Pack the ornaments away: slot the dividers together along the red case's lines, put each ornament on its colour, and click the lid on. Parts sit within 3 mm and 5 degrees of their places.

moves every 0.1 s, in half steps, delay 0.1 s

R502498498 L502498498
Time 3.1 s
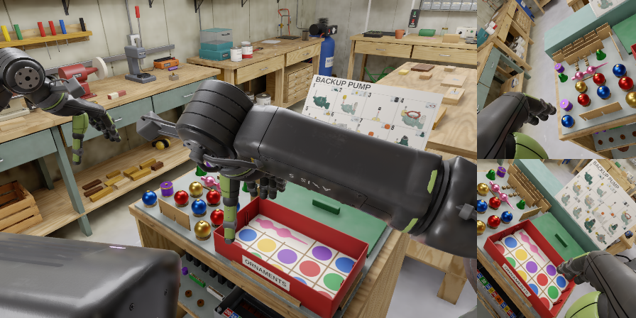C529 R500577353501600500538500593096t515488623i521606624m504606625r487607622l472604602e557547294 L418578414500600501462501407096t515512623i521394624m504394625r487393622l472396602e361561340

hold
Li501500500r500511501l500502501
Li502500500m501500500r500542494l502524507
Li502500500m502500500r502563467l506554496
L500496496r503551448l507561468
Ll505539455
Ll501511465
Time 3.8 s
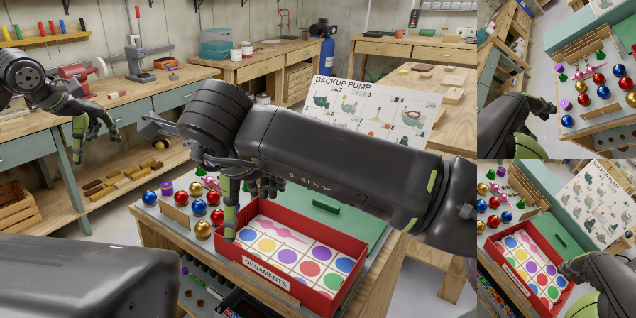C529 R500577353501600500538500593096t515488623i521606624m504606625r487607622l472604602e557547294 L418578414500600501462501407096t515512623i523395624m506394625r489457591l477450598e361561340

Ll500499483
Lt500499500i501501500m500501500r500500495
R512504482 Lt500488501i501515501m500512500l501500497
R529514461 Li500515501
R545522437 Lt500486501i500513500m500512500
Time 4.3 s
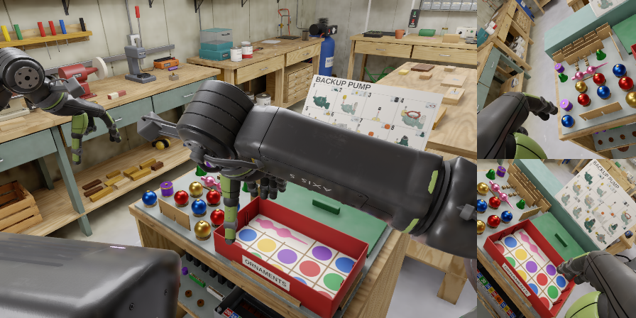C529 R501578352501600500538500593096t515488623i521606624m504606625r487607622l472604602e558547293 L418577414501600501462501407096t515509624i524399625m506397625r490460567l479461560e361561340

R556526423 Lt500488500i500511500m500512500
R562530415 Lt500487500i500512500m500512500
R562530417e562536427 Lt500487500i500512500m500512500
R560532417e558540423 Lt500488500i500512500m500512500
R560532417e554548421 Lt500490500i500512500m500512500
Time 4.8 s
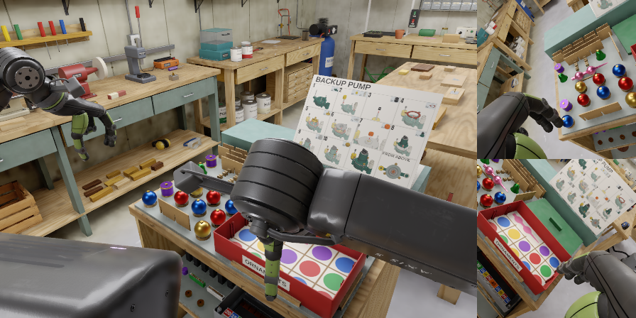C529 R515586333501600501538499592096t515488623i521606624m504606625r487607622l472604602e574555278 L418577414500600501462501407054t515488624i524421625m506417625r490460567l479461560e361561340

R560530417 L502498498t500491500i500512500m500512500
R562530417 Lt500491500i500511500m500512500
R562532417 Lt500490500i500505500m500511500
R562532417 Lt500491500i500504500m500506500
R556528425 Lt500496500m500504500
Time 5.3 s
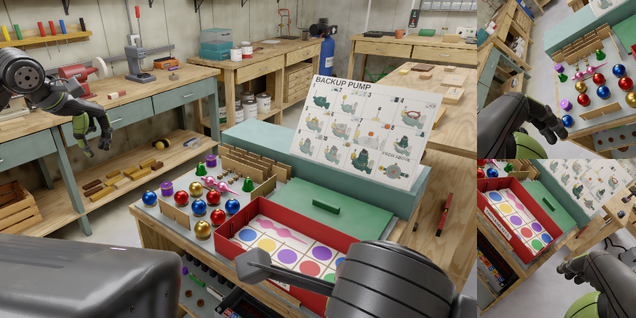C529 R531595311501600501538499592096t515488623i521606624m504606625r487607622l472604602e587572255 L418577414501600501462501407021t515473625i524438626m506436626r490460567l479461560e361561340

R545524437 Li500501500m500501500
R529514461 Lt500493498i499505499m500505498r500499499l500500499
R512504484 Lt500498500i500501500m501500500l500500499
Ll499500500
Lm500498501l500500501
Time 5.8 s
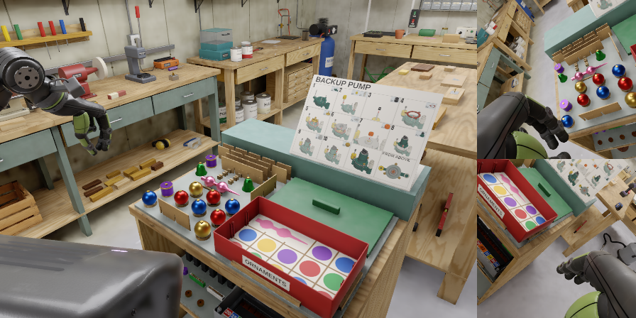C529 R541600297501600501538499593096t515488623i521606624m504606625r487607622l472604602e590588241 L418577413500600501462501407008t515465624i523442625m506442625r490460566l479461559e361561340

Li500499500
Ll501500500
hold
R502498500 L502496498
hold
hold
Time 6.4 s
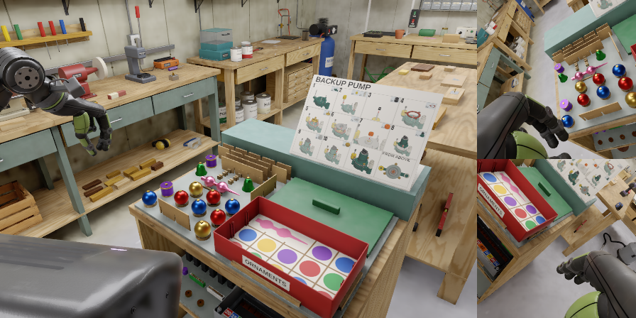C529 R541600297501600500538500592096t515488623i521606624m504606625r487607622l472604602e590588241 L418577414500600501462501407012t515467625i524440625m506440625r490459566l479461560e361561340

hold
B501503497
B504509490
B508518480
B513528470
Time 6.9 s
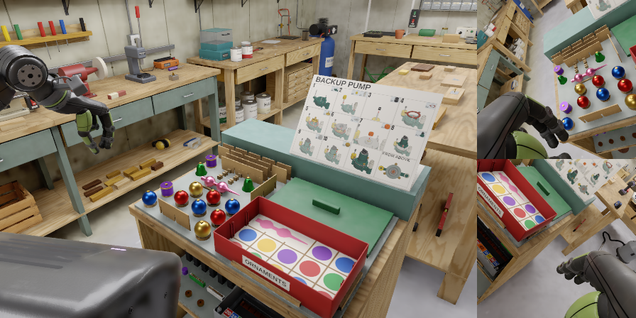C529 R541600296501600500540499592096t515488623i521606624m504606625r487607622l472604602e589588240 L420576415500600501460501408012t515467625i524440625m506440625r490459566l479461560e361561343

B517537461
B521544453
B524550446
B527555440
B529558436
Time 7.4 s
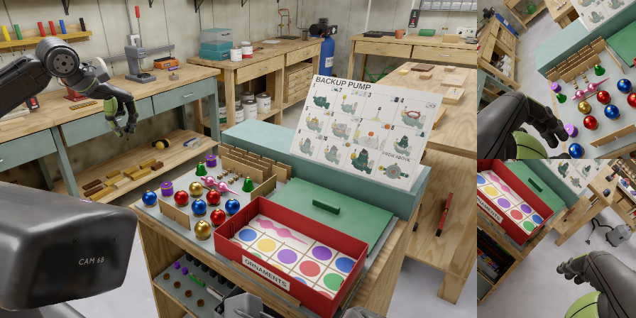C529 R527600302501600500555499584096t515488623i521606624m504606625r487607622l472604602e568587239 L428577440501600501446501416012t515467625i524440625m506440625r490459566l479461560e358561374

B531560434
B531561433
B531561433
B530560434
B528556439
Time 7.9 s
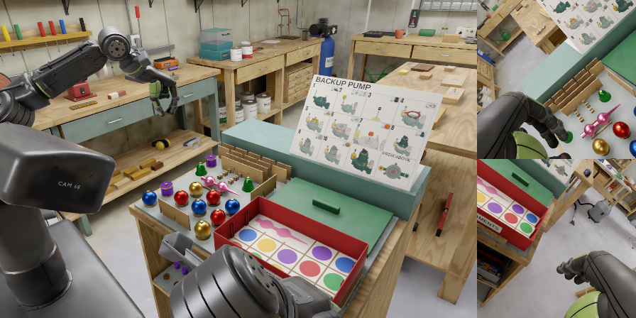C529 R510600314501600500574499568096t515488623i521606624m504606625r487607622l472604602e535588242 L449577472501600500427501432012t515467625i524440625m506440625r490459566l479461560e365561425

B526552443
B523546449
B519540456
B515532465
B510523475
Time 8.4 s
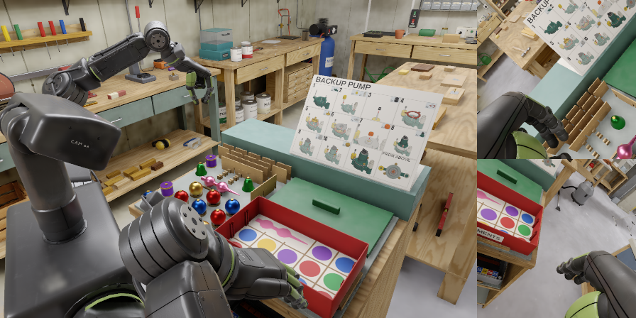C529 R501600327501600499585500552096t515488623i521606624m504606625r487607622l472604602e508588251 L470577493501600500415501447012t515467625i524440625m506440625r490459566l479461560e379560465

B506514485
hold
hold
hold
L498498500
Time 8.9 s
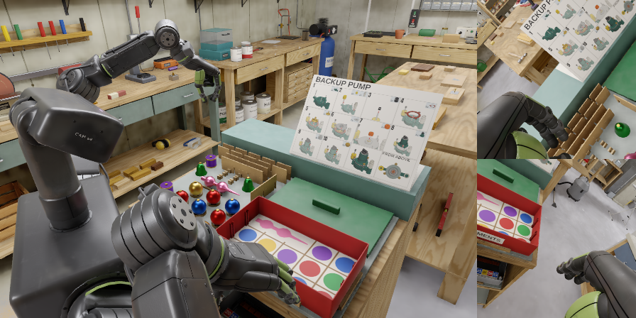C529 R499600328501600500587500549096t515488623i521606624m504606625r487607622l472604602e502588254 L475577496501600500413501451012t515467625i524440625m506440625r490459566l479461560e384560474

hold
hold
hold
hold
hold
L500498500
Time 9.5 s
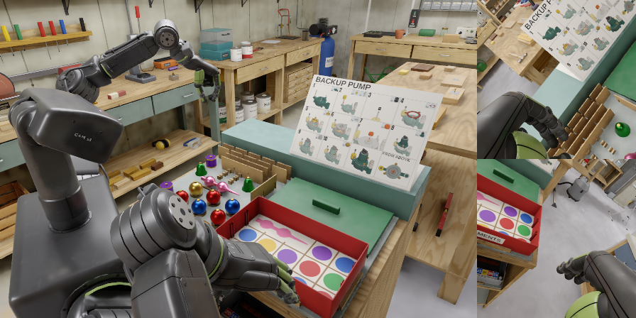C529 R499600329501600499587500549096t515488623i521606624m504606625r487607622l472604602e502588254 L474577496501600500413501451012t515467625i524440625m506440625r490459566l479461560e384561474

L494500506500498500500
L484502516500494500500
L473504525500490498500
L463506533500486498500e472512499
L455510541500482498500e466514497
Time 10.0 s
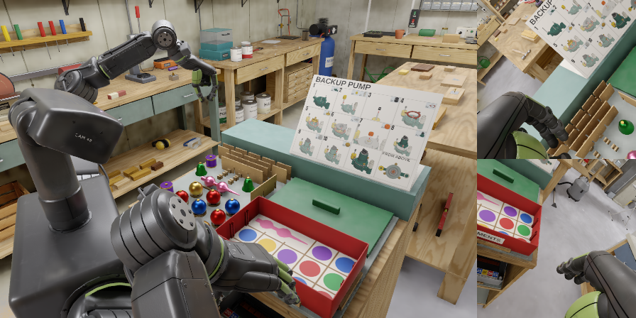C529 R499600328501600500587500549096t515488623i521606624m504606625r487607622l472604602e502588254 L471577499501600500415501447012t515467625i524440625m506440625r490459566l479461560e382562475

L447514547500480498500e462522499
L441522551500478496500e458532503
L437528553498476496500e456538503
L435538553496474498500e458544503
L437548551494474498500e462550505
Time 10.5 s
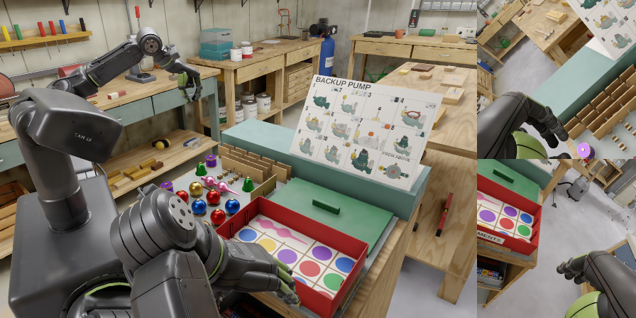C529 R499600328501600500587500549096t515488623i521606624m504606625r487607622l472604602e502588254 L456582512505600500427504432012t515467625i524440625m506440625r490459566l479461560e371569475

L443556547494476498500e464556507
L453562541494478498500e472560509
L467570533492480498500e480566512
L481576526492484498500e490568514
L498574518492488498500
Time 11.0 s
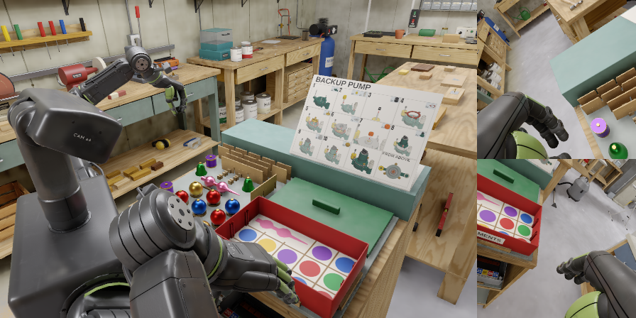C529 R498600328501600500587500549096t515488623i521606624m504606625r487607622l472604602e502588254 L442598524509600495444501417012t515467625i524440625m506440625r490459566l479461560e363586477

L516572508494492500500e510568518
L534568501496494500500e522562522
L550562491e534560521
Re500500502 L560550485500500500500e542552523
L571540478502504500500e550544523
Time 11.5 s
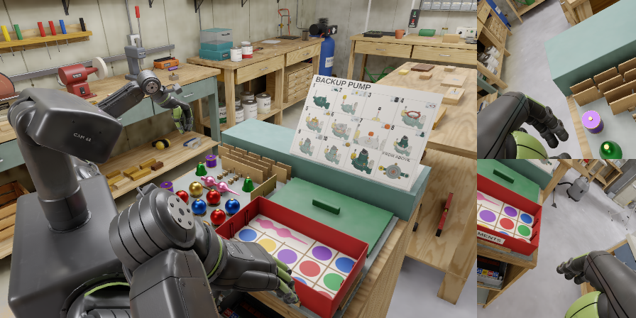C529 R498600329501600500587499549096t515488623i521606624m504606625r487607622l472604602e502588254 L447618526511599491450497413012t515467625i524440625m506440625r490459566l479461560e367603482

L581526472506506500500e560536523
L585516466510508500500e564524521
L583502466512508500500e558514517
L579494464514510500500e560506515
L571486464514510498500e554502511
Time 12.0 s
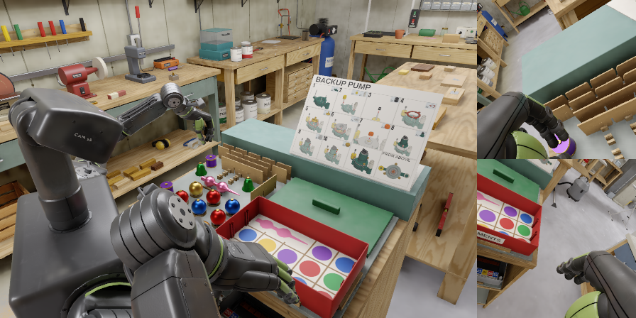C529 R499600329501600499587500549096t515488623i521606624m504606625r487607622l472604602e502588254 L467625519510599496446502416012t515467625i524440625m506440625r490459566l479461560e382612488

L565482463516508498500e550496509
L559480465516506498500e548490507
L551480467514506498500e544488505
L541478471512506498500e530486505
L533480477512506498500e524486503
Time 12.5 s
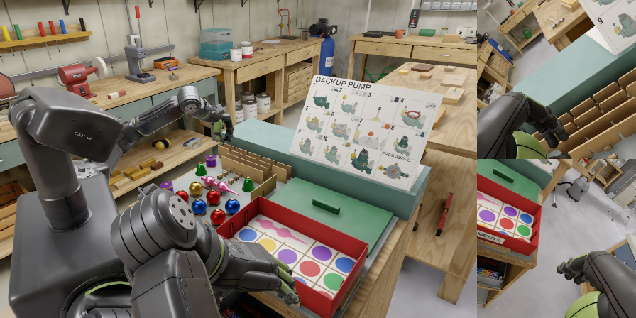C529 R499600328501600500587500549096t515488623i521606624m504606625r487607622l472604602e502587254 L484621511511599508440513421012t515467625i524440625m506440625r490459566l479461560e396610490

L522484482508504498500e524492501
L514488488506502498500e516492500
L508496494e508496500
Le504498500
hold
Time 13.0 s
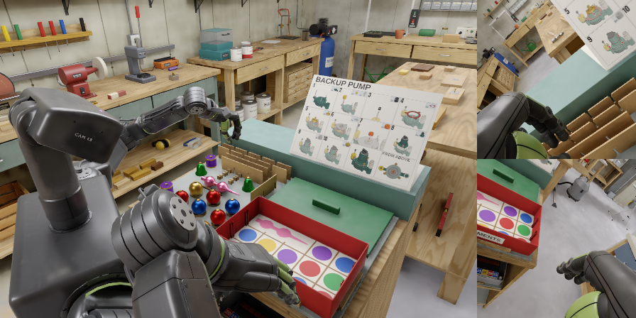C529 R499600328501600500587500549096t515488623i521606624m504606625r487607622l472604602e502588254 L490618507512598515438520424012t515467625i524440625m506440625r490459566l479461560e401608490

hold
hold
hold
L498500500
hold
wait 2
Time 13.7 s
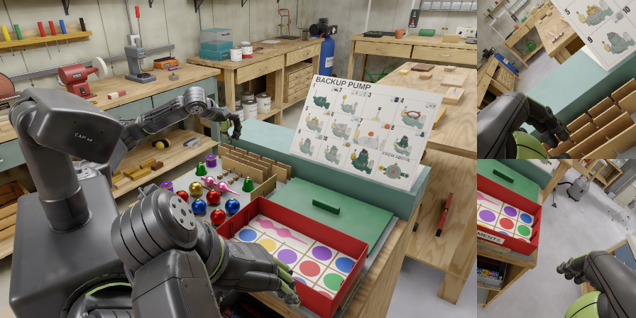C529 R499600328501600500587500549096t515488623i521606624m504606625r487607622l472604602e502588254 L490617507513598515438520424012t515467625i524440625m506440625r490459566l479461560e400608490

L518506520
L537514545
L553522563
L560528571
L559546569
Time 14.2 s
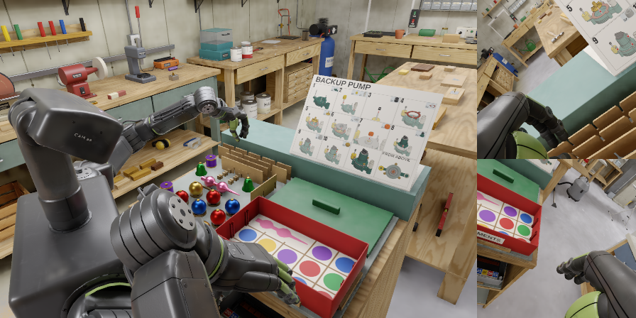C529 R499600328501600500587500549096t515488623i521606624m504606625r487607622l472604602e502588254 L499621517512598515438519424012t515467625i524440625m506440626r490459566l479461560e406609490

L549562557
L527570535
L510566512e494522498
L498540500e486512500
L496512498
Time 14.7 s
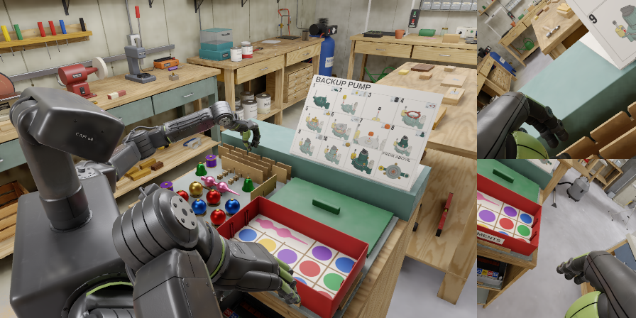C529 R499600329501600500587500549096t515488623i521606624m504606625r487607622l472604602e502588254 L507638528512598515438519424012t515467625i524440625m506440626r490459566l479461560e414614489

hold
hold
hold
hold
L494520500
L488542500500498500500
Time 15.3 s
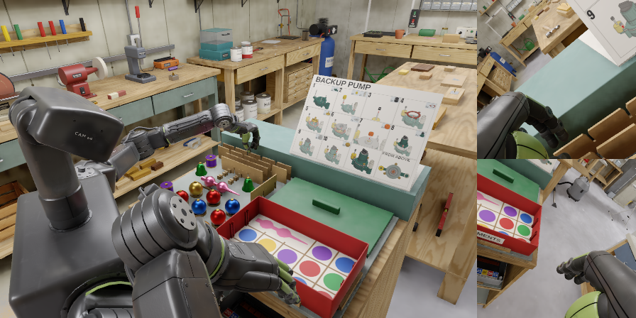C529 R499600328501600500587500549096t515488623i521606624m504606625r487607622l472604602e502588254 L507639527513598515438520424012t515467625i524440625m506440626r490459566l479461560e413615489

L490546500
L496536498
L498518500
L500504500
hold
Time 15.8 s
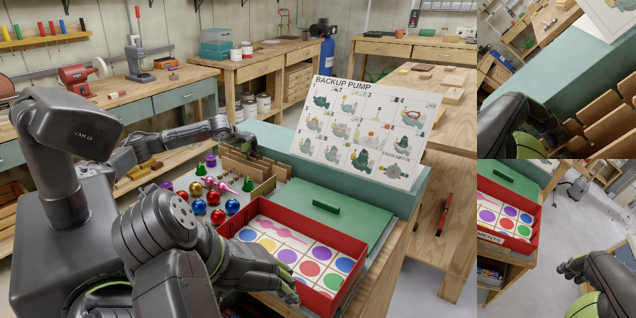C529 R499600329501600500587500549096t515488623i521606624m504606625r487607622l472604602e502588254 L505648528512598515439519424012t515467625i524440625m506440626r490459566l479461560e410618489

L500498498
L498498498
hold
Lt500494500i500505500m500505500
hold
Lt500494500i500505500m500506500
Lt500494500i500506500m500506500
